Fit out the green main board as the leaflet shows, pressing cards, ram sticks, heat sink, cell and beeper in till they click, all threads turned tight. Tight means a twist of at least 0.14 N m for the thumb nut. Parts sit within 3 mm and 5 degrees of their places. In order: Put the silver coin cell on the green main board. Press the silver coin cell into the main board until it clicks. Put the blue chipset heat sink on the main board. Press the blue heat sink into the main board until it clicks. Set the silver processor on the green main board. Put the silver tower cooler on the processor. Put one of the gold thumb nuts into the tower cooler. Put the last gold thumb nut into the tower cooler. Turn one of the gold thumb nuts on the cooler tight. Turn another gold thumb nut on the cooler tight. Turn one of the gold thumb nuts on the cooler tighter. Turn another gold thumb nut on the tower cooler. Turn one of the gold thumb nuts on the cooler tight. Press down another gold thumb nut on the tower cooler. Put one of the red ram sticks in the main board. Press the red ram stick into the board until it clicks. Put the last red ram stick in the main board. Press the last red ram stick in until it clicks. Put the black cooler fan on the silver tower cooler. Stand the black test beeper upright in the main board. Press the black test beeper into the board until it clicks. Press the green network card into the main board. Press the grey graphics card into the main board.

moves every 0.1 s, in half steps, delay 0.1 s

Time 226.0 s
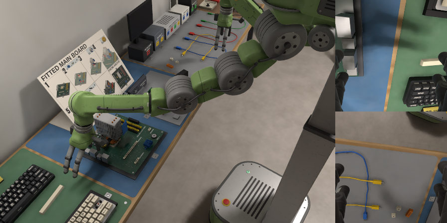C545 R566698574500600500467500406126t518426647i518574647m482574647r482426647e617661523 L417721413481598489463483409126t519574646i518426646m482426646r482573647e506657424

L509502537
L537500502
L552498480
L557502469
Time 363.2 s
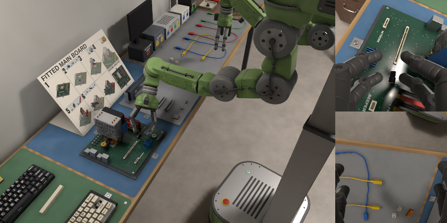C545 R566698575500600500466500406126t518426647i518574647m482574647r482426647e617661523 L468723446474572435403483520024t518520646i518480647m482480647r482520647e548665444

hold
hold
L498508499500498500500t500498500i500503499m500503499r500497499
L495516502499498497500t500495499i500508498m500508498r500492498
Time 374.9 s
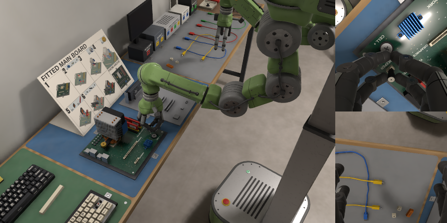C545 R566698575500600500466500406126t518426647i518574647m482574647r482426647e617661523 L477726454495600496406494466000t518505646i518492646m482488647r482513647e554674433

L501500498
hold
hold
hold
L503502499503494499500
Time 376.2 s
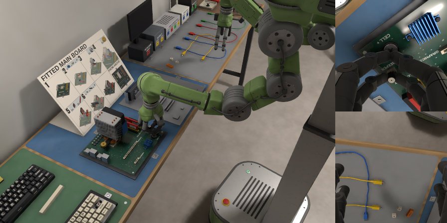C545 R566698575500600500466500406126t518426647i518574647m482574647r482426647e617661523 L478730454496600506409499458000t518505646i518492646m482489647r482513647e555676432

hold
Lt500499500i500502499m500505498r500495498
Lt500506500i500496500m500500499r500499499
Lt500513501i500490501m500494500r500504500
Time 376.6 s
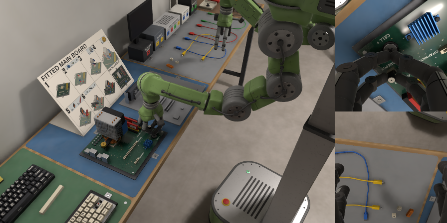C545 R566698575500600500466500406126t518426647i518574647m482574647r482426647e617661523 L478730454496600506409499458000t518505646i518492646m482489647r482513647e555676432

Lt500514501i500489501m500493500r500506500
Lm500493500
Lt500504500m500496500
Lt500500499i500499500
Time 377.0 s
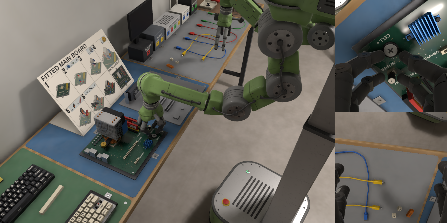C545 R566698575500600500466500406126t518426647i518574647m482574647r482426647e617661523 L478730454496600506409499458022t518520647i518481647m482482647r482518646e555676432

Lt500499500
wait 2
L500494500498500499500
L500488500497500496500
L500482500495500496500
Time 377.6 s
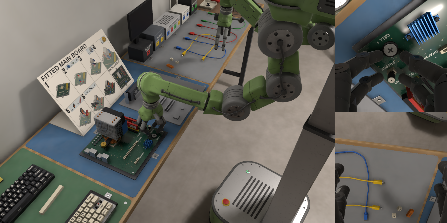C545 R566698575500600500466500406126t518426647i518574647m482574647r482426647e617661523 L478729454497600505409499458022t518519647i518481647m482481647r482519646e554676432

L500478500494500495500
L500480500493500497500
L500486500495500497500
hold
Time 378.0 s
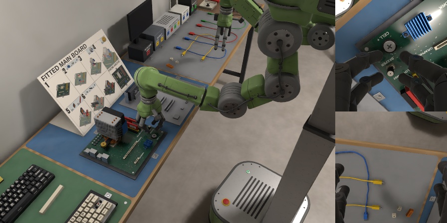C545 R566698575500600500466500406126t518426647i518574647m482574647r482426647e617661523 L477725454500600500409500458022t518519647i518481647m482481647r482519646e551674434

L501496498
hold
Lt500494500i500506500m500506500r500495500
hold
Lt500494500
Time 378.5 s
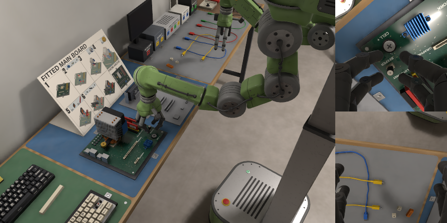C545 R566698575500600500466500406126t518426647i518574647m482574647r482426647e617661523 L477725454500600500409500458017t518516647i518483647m482483647r482517647e551673434

Lt500494500i500506500m500506500r500495500
Lt500495500i500506500m500506500r500495500
Lt500494500i500506500m500506500r500495500
Lt500494500i500506500m500506500r500495500
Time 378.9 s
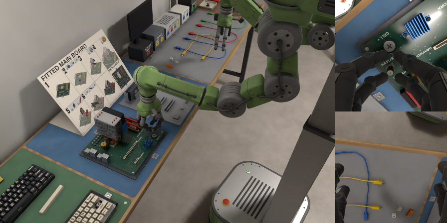C545 R566698575500600500466500406126t518426647i518574647m482574647r482426647e617661523 L477725454500600500409500458003t518509647i518490647m482490647r482512647e551673434

Lt500496500i500505500m500505500r500495500
Lr500495500
Lt500496498i500505498m500504498r500497499
Li500507497m500506497r500496498
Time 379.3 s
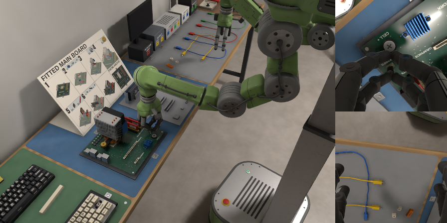C545 R566698575500600500466500406126t518426647i518574647m482574647r482426647e617661523 L477725454500600500409500458000t518505647i518493648m482495647r482508647e551673434

hold
Lt500495498i500508497m500506498r500495498
Lm500506498
L504502500
L506510501i500507497
L507520499t500496498i500506497m500505498
L508528497498500499500r500495498
L511542496
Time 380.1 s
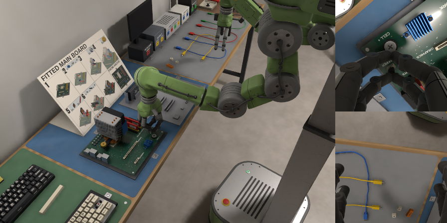C545 R566698575500600500466500406126t518426647i518574647m482574647r482426647e617660523 L478727454499600501409499458000t518505647i518493647m482496646r482508646e552674433

L512554497m500505498
L513560495
L513562495
L513562495t500497498
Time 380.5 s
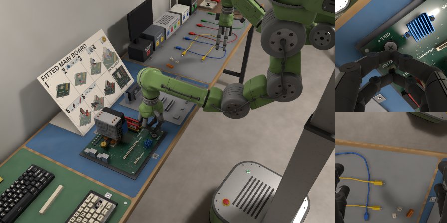C545 R567698575500600500466500406126t518426647i518574647m482574647r482426647e617661523 L478727454496600502410497457000t518505647i518493647m482497644r482510644e553675433

hold
R491502500 L491506500501500498500i500505497m500503501
Lt500499499i500502498m500501502r500495502
L493508501t500502499i500498499m500497501r500498501
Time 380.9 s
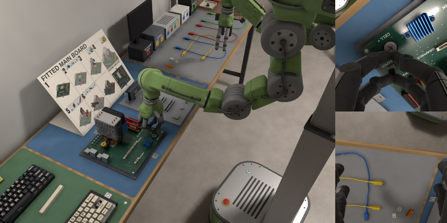C545 R567699575500600500466500406126t518426647i518574647m482574647r482426647e617661523 L477727454495600504410497457000t518506647i518493647m482496645r482509646e554676433

Lt500504500i500497500m500495502r500499500
L505508498496500498500m500495502r500500499
L504506497m500494503
L504504497m500493504r500499500
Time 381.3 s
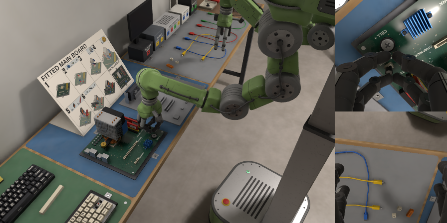C545 R566699575500600500466500406126t518426647i518574647m482574647r482426647e617661523 L477727454495600502409497458003t518509646i518491646m482496644r482510647e553675433

L504502497t500499500
L504500497t500501500i500498500m500490504r500500499
L507496499497500496500i500499500m500489504r500500499
L511488501496496494500t500502500i500498500m500488504
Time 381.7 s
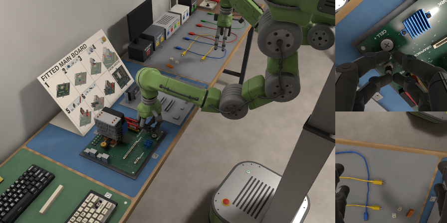C545 R566699575500600500466500406126t518426647i518574647m482574647r482426647e617661523 L477727454496600501409497458005t518510646i518490647m482492646r482510646e553675433

L509476509496488494500t500501500i500499500m500489503r500501500
L507466519496480494500t500501500i500499500m500497500r500502500
L503462530497466496500m500503498
L499464539499454497500t500502500i500498500m500504498r500502500
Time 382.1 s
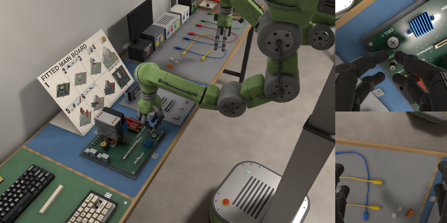C545 R566699575500600500466500406126t518426647i518574647m482574647r482426647e617661523 L478722457500600499415500448007t518511646i518489647m482484648r482511646e550672435

L496468545500448500500
L497476547500444500500t500502500i500498500m500500499r500502500
L498480550500444500500
L499480553500444500500t500501500i500498500m500499500r500502500
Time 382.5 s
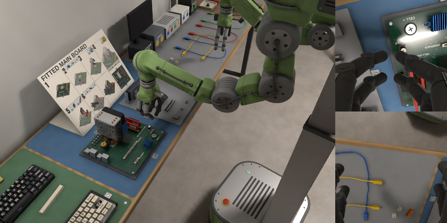C545 R566699575500600500466500406126t518426647i518574647m482574647r482426647e617661523 L477715468501600499446499416011t518514646i518487647m482487646r482513646e545671440

L499482553502444501500t500501500
L497484552502444501500t500502500i500498500m500498500r500502500
L497486554502442501500
L497488556502442501500t500502500i500498500m500498500r500502500
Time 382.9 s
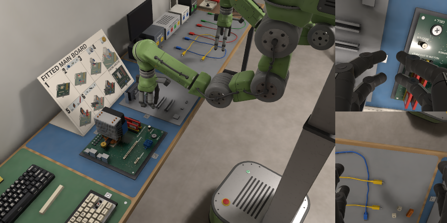C545 R566699575500600500466500406126t518426647i518574647m482574647r482426647e617661523 L477712479501600499480499402014t518515646i518485647m482485646r482514646e541670445

L498490555499442502500i500499500
L498492555499444502500t500502500i500498500m500498500r500502500
L498494555502444501500t500501500
L497498552502444501500t500502500i500498500m500498500r500502500
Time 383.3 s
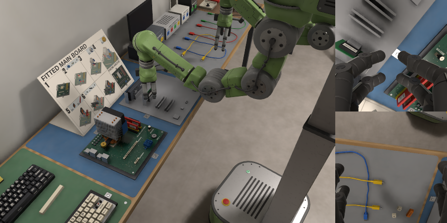C545 R566699575500600500466500406126t518426647i518574647m482574647r482426647e617661523 L476710493501600499528499404018t518517647i518483647m482483646r482517646e537670452

L498502550502442501500
L499506548501442503500t500502500i500498500m500498500r500502500
L499510544501444503500
L499516539501444503500i500498500m500498500r500502500
